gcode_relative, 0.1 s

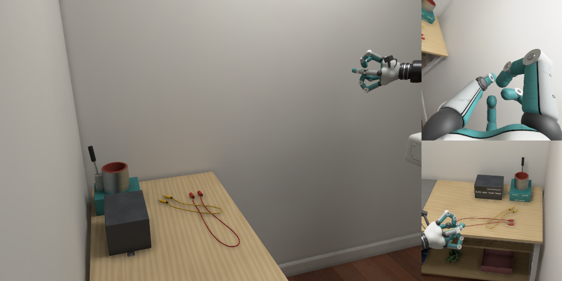R 554 -10 532, 86 50 -7, 51 -86 4, 18, tips 0 2 146, 23 -7 111, 15 20 111, -15 20 111, -24 -8 111. Base. Camera -374 1091 773, 83 -43 -37, -46 -89 -1

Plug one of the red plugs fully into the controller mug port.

G91 G1 X0.0 Y0.0 Z0.0 A0.0 B0.0 C0.0 S20.4
M100 (index) 0.1 0.0 -0.9
M100 (middle) 0.8 0.7 -1.3
M100 (ring) -0.7 0.6 -1.2
